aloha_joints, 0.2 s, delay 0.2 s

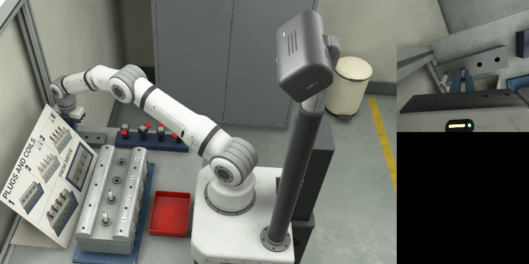R joints 30 69 54 0 56 -108, 683 -358 69, 0 0 -100, -98 20 -1, 9. Torso joints 605. Base. Camera 131 856 1341, 3 -70 -71, -100 -7 2
[0.521, 1.202, 0.947, 0.000, 0.986, -1.888, 0.08, 0.605, 0.000, 0.000, 0.000]

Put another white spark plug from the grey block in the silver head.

[0.522, 1.129, 0.979, -0.002, 1.022, -1.892, 0.00, 0.605, 0.000, 0.000, 0.000]
